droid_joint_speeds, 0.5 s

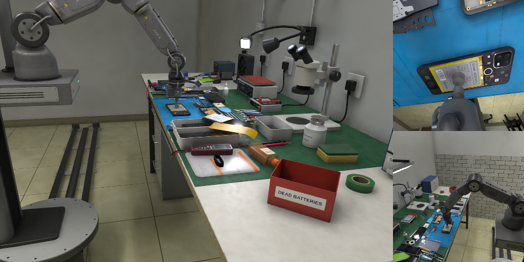R joints -12 57 -15 90 23 35 -18, 580 5 8, 1 0 -100, 5 -100 0, 0. Torso joints 481. Base. Camera 348 -1222 378, 24 90 -35, 97 -24 3

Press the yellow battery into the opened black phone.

[0.00, 0.03, 0.01, -0.01, 0.00, -0.02, 0.00, 1.00, -0.001, 0.000, 0.000, 0.000]
